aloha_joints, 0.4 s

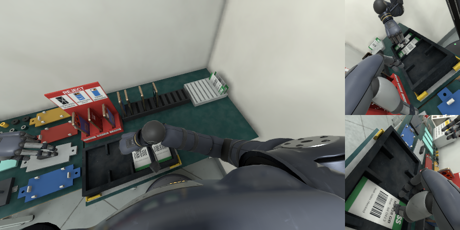R joints 19 12 -60 121 25 -80 -21, 325 90 115, 25 -1 -97, 4 100 0, 8, tips 15 31 125, 16 63 125, 6 43 72, -10 41 65, -21 40 58. L joints 55 89 -70 97 136 -77 -102, 366 400 212, 1 -18 -98, 12 98 -17, 90, tips 15 6 124, 24 -100 125, 6 -99 125, -10 -40 66, -22 -39 60. Torso joints 778. Base. Camera 115 -20 674, 50 -15 -85, -29 -96 0
[0.952, 1.557, -1.228, 1.689, 2.376, -1.350, -1.784, 0.94, 0.015, 0.006, 0.124, 0.024, -0.100, 0.125, 0.006, -0.099, 0.125, -0.010, -0.040, 0.066, -0.022, -0.039, 0.060, 0.338, 0.203, -1.045, 2.119, 0.433, -1.392, -0.374, 0.08, 0.015, 0.031, 0.125, 0.016, 0.063, 0.125, 0.006, 0.043, 0.072, -0.010, 0.041, 0.065, -0.021, 0.040, 0.058, 0.778, 0.000, 0.000, 0.000]

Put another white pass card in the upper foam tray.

[0.952, 1.557, -1.227, 1.689, 2.375, -1.350, -1.782, 0.94, 0.015, 0.006, 0.124, 0.024, -0.099, 0.125, 0.006, -0.099, 0.125, -0.010, -0.040, 0.066, -0.021, -0.039, 0.060, 0.366, 0.238, -1.000, 2.150, 0.504, -1.432, -0.383, 0.00, 0.015, 0.039, 0.123, 0.016, 0.058, 0.124, 0.006, 0.043, 0.072, -0.010, 0.041, 0.064, -0.021, 0.039, 0.060, 0.778, 0.000, 0.000, 0.000]
